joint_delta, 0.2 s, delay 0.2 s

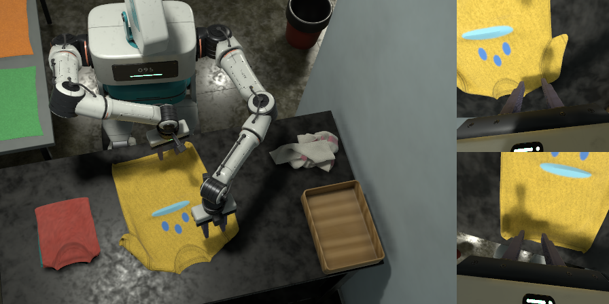R joints 121 0 -112 104 -61 64 75, 329 51 53, 0 -1 -100, 27 -96 1, 46. L joints 102 22 -104 63 97 -82 -124, 619 172 67, 14 4 -99, -27 96 0, 46. Torso joints 198. Base. Camera 1182 7 1882, -41 12 -90, 13 99 7

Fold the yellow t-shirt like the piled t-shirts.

R477458490467487484511500 L447443505368484526433500 B500500500
